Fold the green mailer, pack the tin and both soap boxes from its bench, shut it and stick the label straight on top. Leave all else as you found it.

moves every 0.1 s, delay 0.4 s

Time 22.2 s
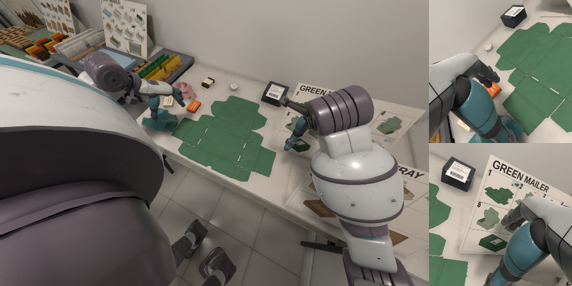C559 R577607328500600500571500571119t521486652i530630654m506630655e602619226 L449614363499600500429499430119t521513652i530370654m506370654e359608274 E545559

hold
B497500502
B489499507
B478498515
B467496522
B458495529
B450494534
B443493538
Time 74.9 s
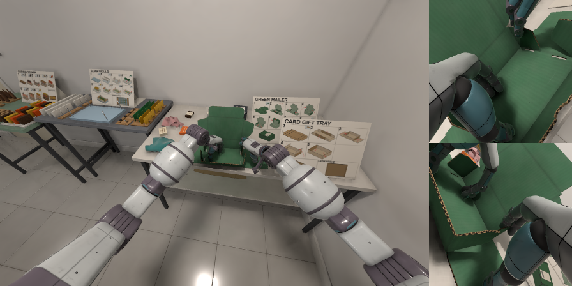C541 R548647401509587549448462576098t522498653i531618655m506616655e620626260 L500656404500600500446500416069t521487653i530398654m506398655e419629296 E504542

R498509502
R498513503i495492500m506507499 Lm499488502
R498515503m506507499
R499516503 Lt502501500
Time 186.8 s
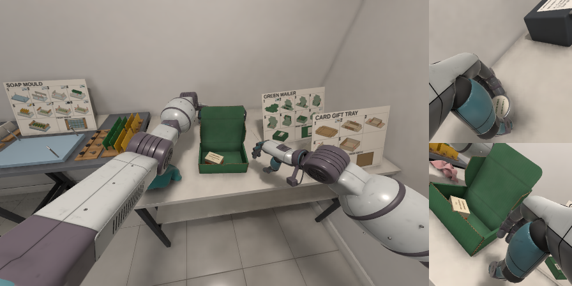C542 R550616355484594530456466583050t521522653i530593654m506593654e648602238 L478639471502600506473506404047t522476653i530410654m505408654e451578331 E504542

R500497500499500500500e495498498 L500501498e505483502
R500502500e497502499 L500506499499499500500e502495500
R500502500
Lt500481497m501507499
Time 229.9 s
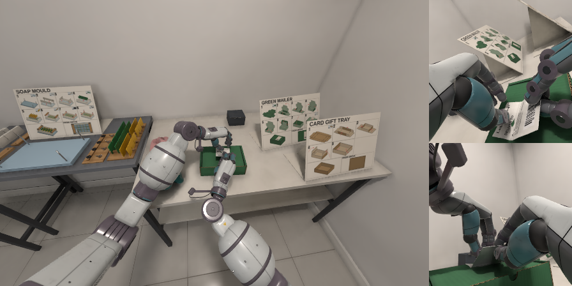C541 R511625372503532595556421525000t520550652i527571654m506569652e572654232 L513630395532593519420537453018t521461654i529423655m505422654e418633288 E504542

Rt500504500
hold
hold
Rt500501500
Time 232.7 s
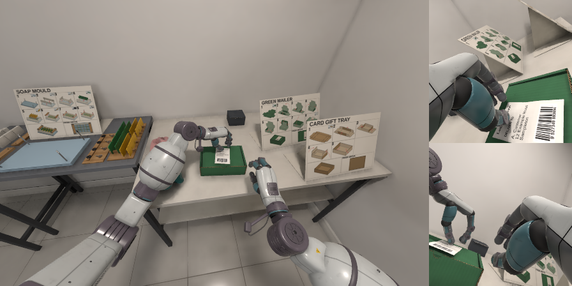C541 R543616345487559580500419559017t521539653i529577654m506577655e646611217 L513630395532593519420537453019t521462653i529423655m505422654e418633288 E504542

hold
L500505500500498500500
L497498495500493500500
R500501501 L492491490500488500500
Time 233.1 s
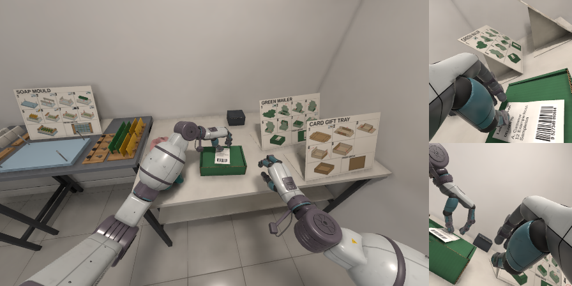C541 R550615344487564575488423563017t521539653i529577654m506577655e654600218 L513630395532593519420537453019t521462653i529423655m505422654e418633288 E504542

L489491486501483500500t500505501
L489495485501481500500t501496500
L489500484500481500500t501493499
L489500485500481500500t501493499
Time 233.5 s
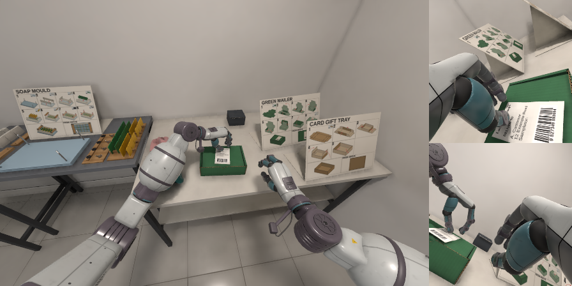C542 R550615343487564575488423563017t521539653i529577654m506577655e654599217 L512629393530593521423537448025t520467654i529423655m505422654e417635284 E504542

L489500485500480500500
L490500485500480500500
L490500485500481501500e510511480
L489500485500481501500e502507485
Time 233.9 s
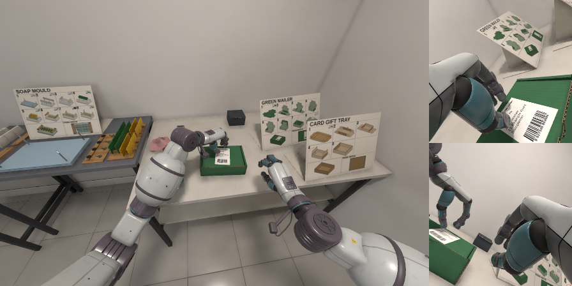C542 R550615344487564576488423563017t521539653i529577654m506577655e654600218 L506627387524593529440537429022t521465654i529423655m505422654e421642272 E504542

L489500485500480501500e498504489
L490501486500481501500e503504489
L493506489500486501500e508506487
L496511493500490501500e509507486
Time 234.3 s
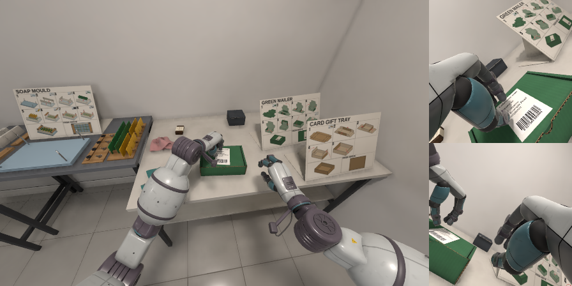C542 R550615344487564575488423563017t521539653i529577654m506577655e654600218 L501627381515593534464538415019t521462653i529423655m505422654e425648263 E504542

L498508497
hold
hold
L500501500
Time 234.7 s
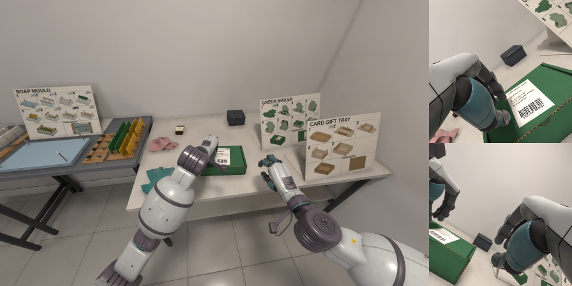C542 R550615344487564575488423563017t521539653i529577654m506577655e654600218 L497629376506593537485538409019t521462653i529423655m505422654e428650257 E504542

hold
hold
L501501500
L502503501
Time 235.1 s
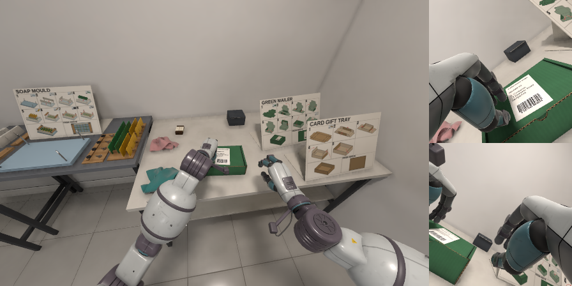C542 R550615344487564575488423563017t521539653i529577654m506577655e654600218 L497630375505593537487538408019t521462653i529423655m505422654e428650257 E504542

L504503501e498499502
L505502501e493497506
L506501501e492496508
L507501500e494496508
L507501500e498498506
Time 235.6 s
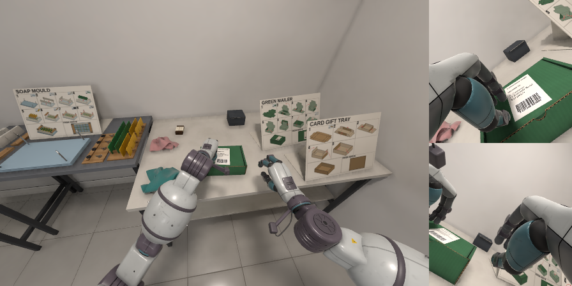C542 R550615344487564575488423563017t521539653i529577654m506577655e654600218 L498631376505593537487538408019t521462653i529423655m505422654e428650257 E504542

L507501500e502500503
L505501500
Lt502501500
hold
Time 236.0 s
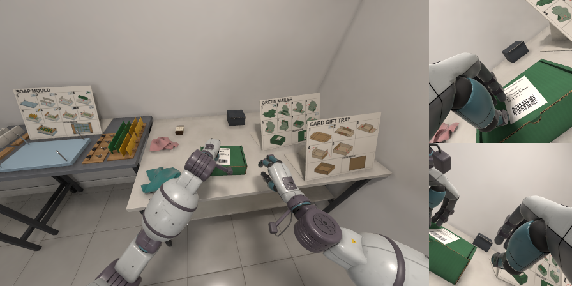C542 R550615344487564575488423563017t521539653i529577654m506577655e654600218 L500631376504593537487538408018t520461653i529423655m505422654e425648260 E504542

hold
R502516517499500500500 Lt503501501
R503532533498501500500
R504539539498502500500
R503538539499503499500e478527517 Lt502501500
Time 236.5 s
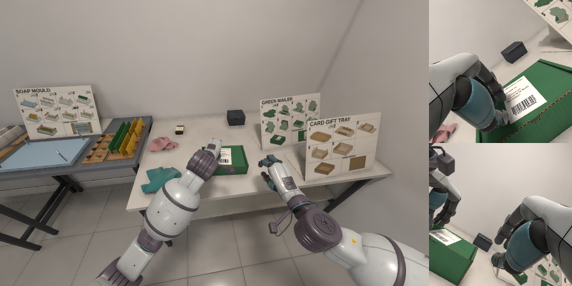C542 R550615343487564576488423563017t521539653i529577654m506577655e654600218 L501631376504593537487538408018t520461653i529423655m505422654e426648261 E504542

R502537539499503499500e477525519
R500535537499502500500e477525518
R494528526e479522515
R489518515e483517511
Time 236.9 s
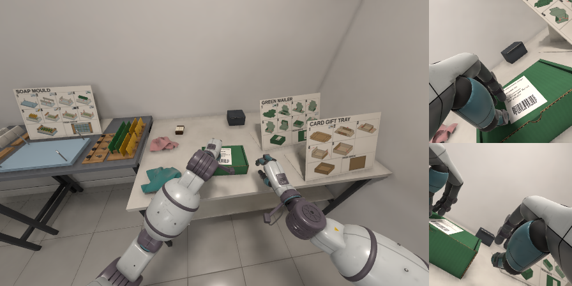C542 R551628357488566574490425565017t521539653i529577654m506577655e646611224 L501631376504593537487538408019t521462654i529423655m505422654e426648261 E504542

R492507507e490508506 Lt503501500
Re496502502
R500501500
hold
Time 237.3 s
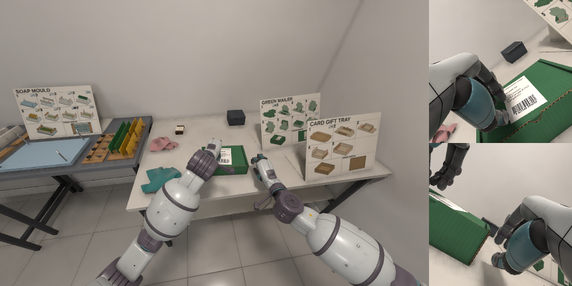C542 R549641370490567574491426566017t521539653i529577654m506577655e637620230 L501630376504593537487537408019t521461653i529423655m505422654e426648261 E504542

Lt501501501
L502500501
L504501501
L505501501
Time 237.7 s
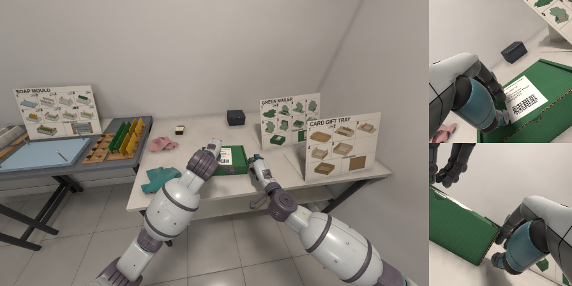C542 R548642371490567574491426566017t521539653i529577654m506577655e636621231 L501631376504593537487538408019t522461653i529423655m505422654e426649261 E504542

L500500500
L498501500
L499501500
hold
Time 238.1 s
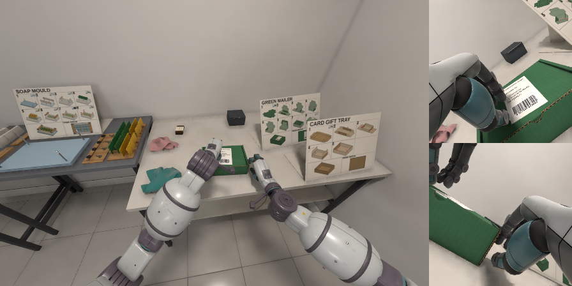C542 R548642371490567574491426566017t521539653i529577654m506577655e636621231 L502631376504593537487538408019t521462653i529423655m505422654e427649261 E504542

Ri501500500
hold
R500500500t500499500i501501500m500501500 Lt500502500
R509490497t500496500i500505500m500504500 L503498502496499500500t500505500i500496500m500497500
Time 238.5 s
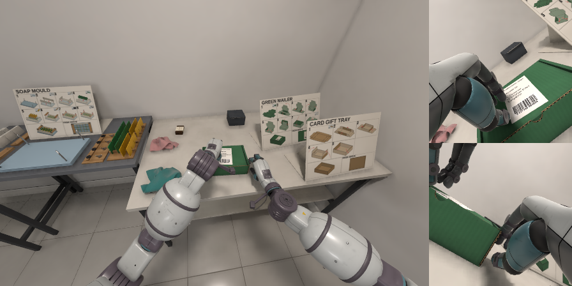C542 R548642371490567574491426566017t521539653i530577654m506577655e636621230 L502631376504593537487538408018t522461653i529423655m505422654e427649261 E504542

R521477493t500493500i500510500m500508500 L506495503492498500500t500506500e510493523
R527469489498499500500t500490500i500511500m500510500 L510494504488497500500t500506500e507486535
R525466485496497499500t500489500i500510500m500511500 L511497505486496500500t499501500e506482540
R522465482496496499500t500489500i500509500m500511500 L511498506485496500500t499499500e507480541
R520466481496496499500t500489500i499510500m500510500 L510500505484496501500e507479539
R520465481496497499500t500492500m500507500 L509501504487496501500e506482531
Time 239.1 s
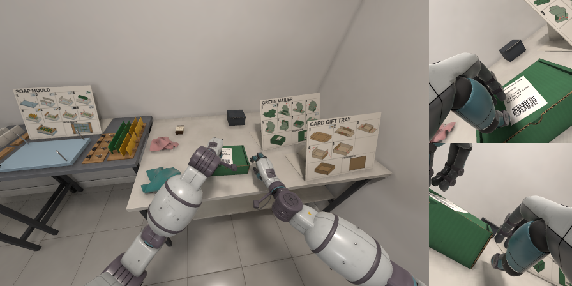C542 R554636369490567574491426566029t521534653i530584654m506583654e644612228 L504630376504595530489530405026t522466653i529420655m505419654e429646269 E504542

R521465481495497500500i500504500m500504500 L507504503490497500500t500499500e503487521
R514476486496497500500 L505508501494499500500e498493511
R505489494 L501509501e492496505
L499508501e492499501
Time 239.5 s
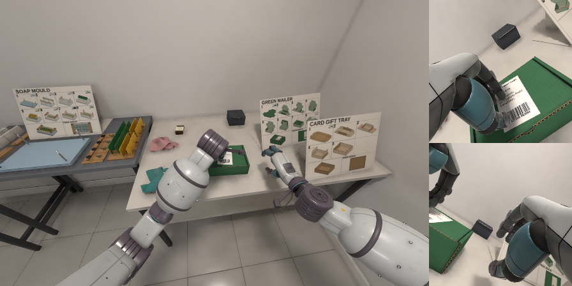C542 R563621361488571569486430570056t521520653i530597654m506597655e659590225 L508630378502600508495508400027t521466653i529419655m505419654e432638285 E504542

L499504501e496499500
hold
hold
R500501501 L506496500i501499500m501499501
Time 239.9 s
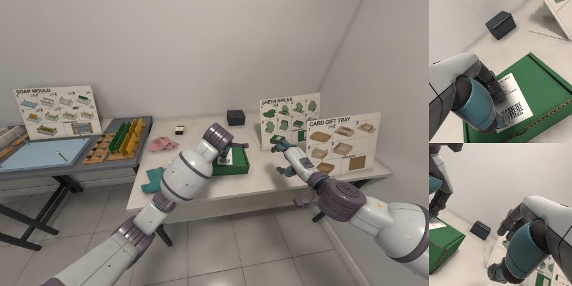C541 R568613356486574566484433572061t521517653i530599654m506599655e664578223 L510632378502600502497502400026t522465653i530420655m505419654e430635288 E504542

L512490500500500499500e503492513
L517494500i500499500m500499500e498488516
L516504499e501493509
L511509499e503500500
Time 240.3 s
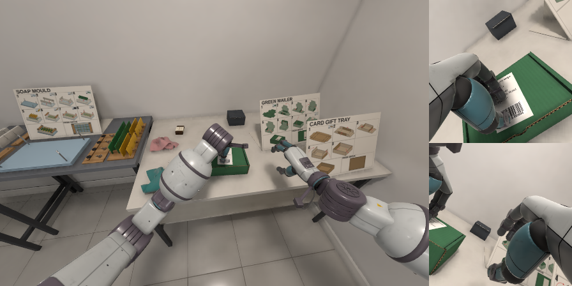C542 R568613356486574566484433572061t521517653i530599654m506599655e664578223 L510632378502600501497501400026t522466653i530420655m505419654e431635289 E504542

L504510499
L500507500m500501500
hold
hold
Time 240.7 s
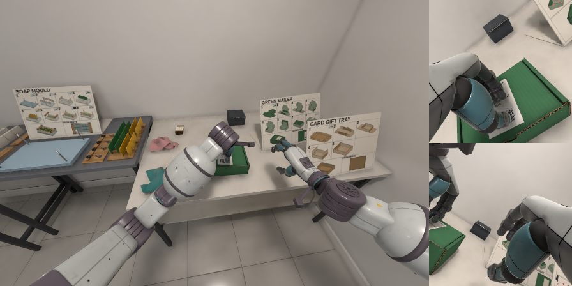C542 R568613356486574565484433572061t521517653i530599654m506599655e664578223 L517631377503600501497501400027t521465653i530419655m506418655e431632292 E504542

L500498500
L500490503
L500489518e501488515
L500495530e499483520
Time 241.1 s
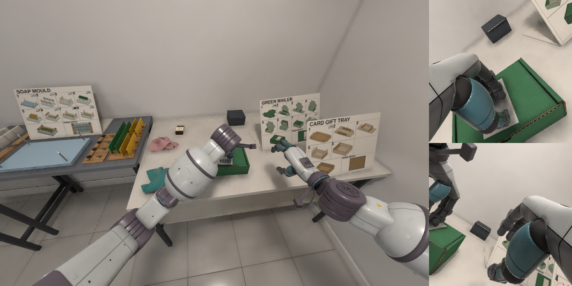C541 R568613356486574566484433572061t521517653i530599654m506599655e664578223 L517632378503600502497502400027t521465653i530418655m506418654e431632293 E504542

L500503523e499489512
L500508509e499498502
L500510501
L500509499
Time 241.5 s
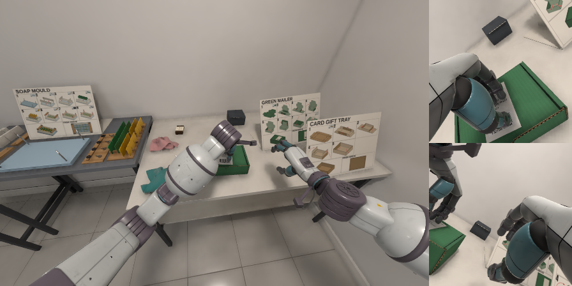C542 R568613356486574566484433572061t521517653i530599654m506599655e664578223 L517629383503600502498502400026t521465653i530418655m506419655e432628298 E504542

L500506499m500499500
hold
Lt500501500
L501506500
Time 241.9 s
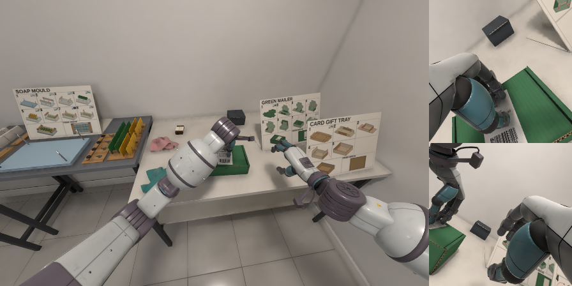C542 R568613356486574566484433572061t521517653i530599654m506599655e664578223 L517632387503600502497502400026t521465653i530418655m506419654e431628298 E504542

Lm500500501
Lt500501500
L500505500i500501500
L495497500
L490490500
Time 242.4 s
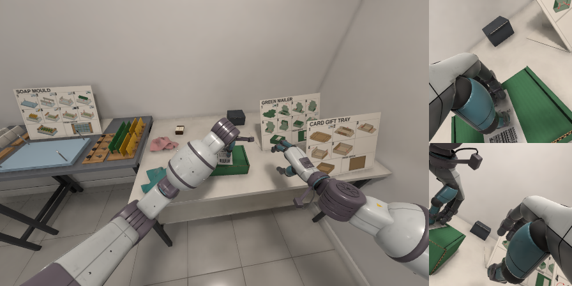C541 R568613356486574566484433572061t521517653i530599654m506599655e664578223 L517632387503600502497502400026t521465653i530419655m506419654e431628298 E504542

L484493500
L482502500i500499500
L487510500
L496511500
L500508500
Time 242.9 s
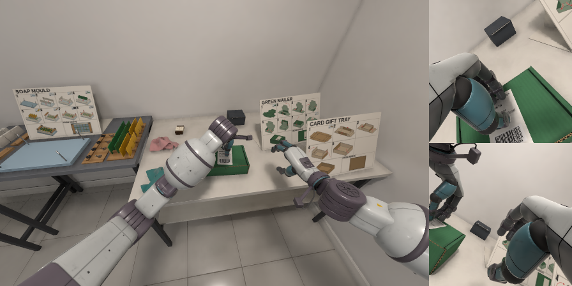C542 R568613356486574566484433572061t521517653i530599654m506599655e664578223 L513630387503600502497502400026t521465653i530420655m506419655e428627298 E504542

hold
hold
hold
L499498494
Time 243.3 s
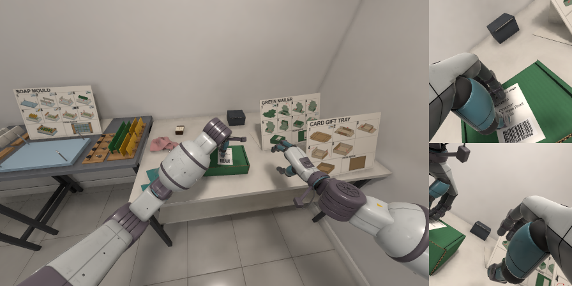C542 R568613356486574566484433572061t521517653i530599654m506599655e664578223 L510632387503600502497502400026t521465653i530419655m506419654e426628296 E504542

L496491487m500499501
L494493481e491502494
L493502478e488505489
L495510485m500500499e492506489
L499512495e497505493
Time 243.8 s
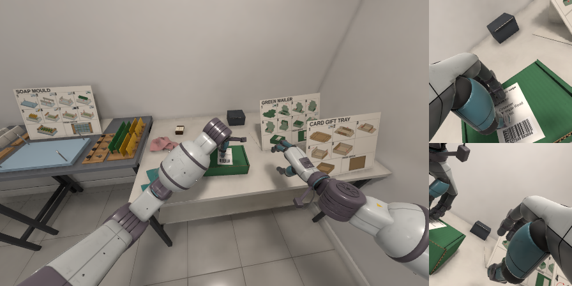C542 R568613356486574565484433573061t521517653i530599654m506599655e664578223 L510631385503600502497502400027t521466653i530418655m506419655e425629295 E504542

L501508500
L501506501
Lm500500501
Lm500499501
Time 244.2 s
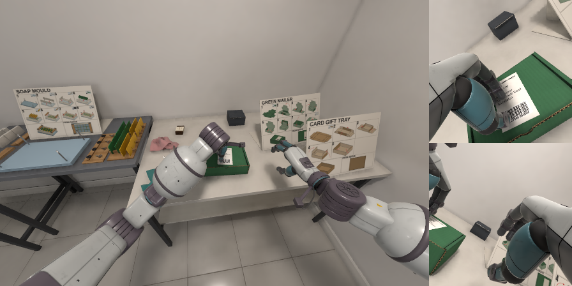C541 R568613356486574566484433572061t521517653i530599654m506599655e664578223 L507632378503600502497502400027t521466653i530419655m506419654e421631291 E504542

Lt501496499i500503499m500500501
Lt501492499i500505499m500501500
L500503500t501491499i500505499
L497484498t500500499i500497500m500496500
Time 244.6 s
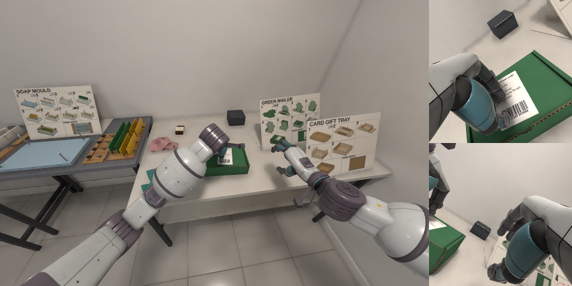C541 R568613356486574566484433572061t521517653i530599654m506599655e664578223 L507632378503600502497502400027t521466653i530419654m506419654e422631292 E504542

L492464495501500500500t500515501i500485501m500489501
L479462486504502500500t499523501i500479501m500483500
L465475475505504500500t500519501i500484500m500486500e462498487
L457485470506504500500i500492500m500492500e451500476
L455488469507504500500
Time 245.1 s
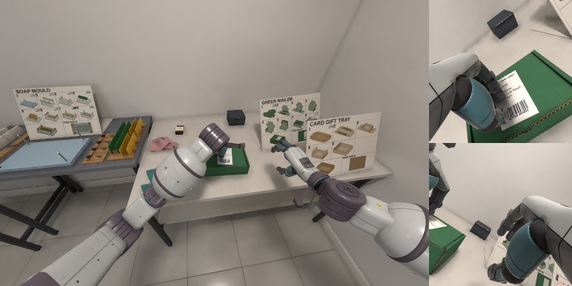C542 R568613356486574565484433572061t521517653i530599654m506599655e664578223 L506627377503600502497502400022t522461652i530421654m506417654e421629293 E504542

L456489469507505500500
L456489469506505500500
L455489469506504501500
L458490472506504501500
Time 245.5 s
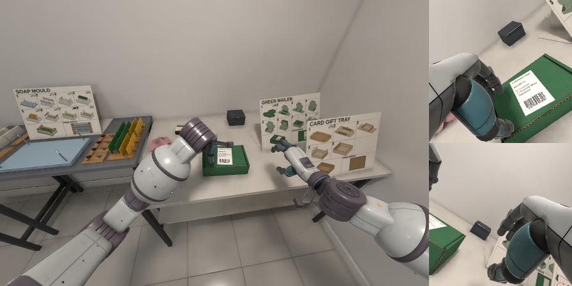C542 R568613356486574566484433572061t521517653i530599654m506599655e664578223 L491617368503599511493511401061t521483653i530401654m506401654e402629284 E504542

L474494483504503500500
L491499494
hold
hold
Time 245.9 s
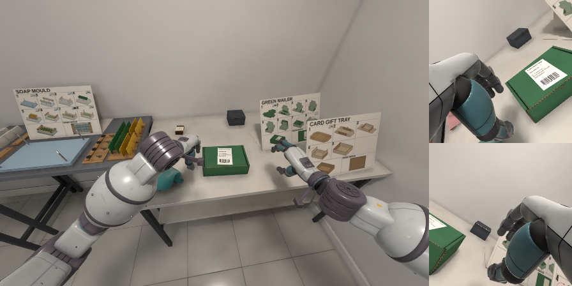C542 R568613356486574565484433572061t521517653i530599654m506599655e664578223 L472612355504598522486522404062t522483653i530401654m506401654e380626266 E504542

hold
hold
L499500499
L499500499
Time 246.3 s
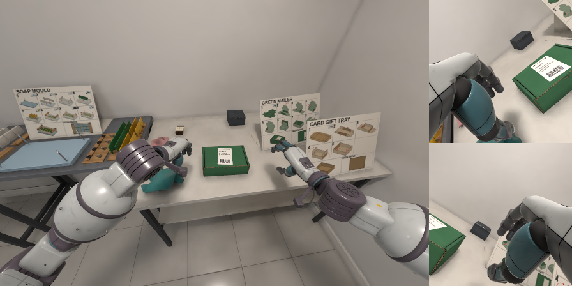C542 R568613356486574565484433572061t521517653i530599654m506599655e664578223 L468611352505597524484524404062t522483653i530401654m506401654e377625263 E504542

hold
hold
hold
hold
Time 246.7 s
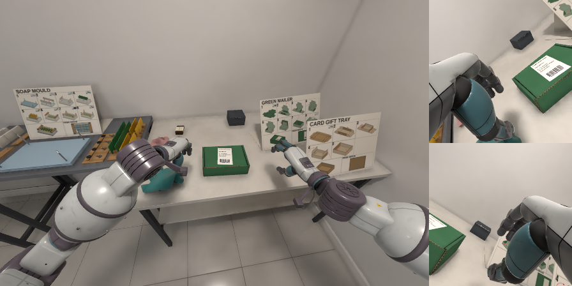C542 R568613356486574566484433572061t521517653i530599654m506599655e664578223 L468611352505597524484524404062t522483653i530401654m506401654e377625264 E504542

hold
hold
hold
hold
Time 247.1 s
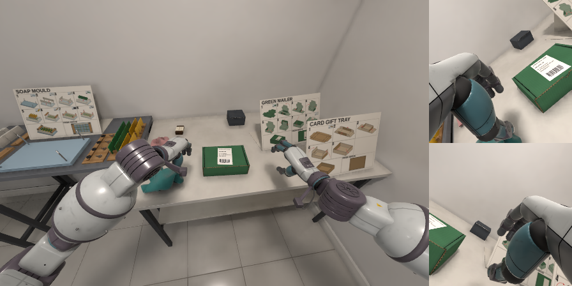C542 R568613356486574566484433572061t521517653i530599654m506599655e664578223 L468611351505597524484524404062t522483653i530401654m506401654e376625263 E504542

hold
hold
hold
hold
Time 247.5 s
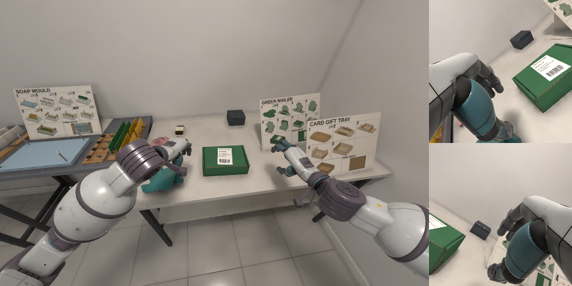C542 R568613356486574565484433572061t521517653i530599654m506599655e664578223 L468611351505597524484524404062t522483653i530401654m506401654e376625263 E504542

done
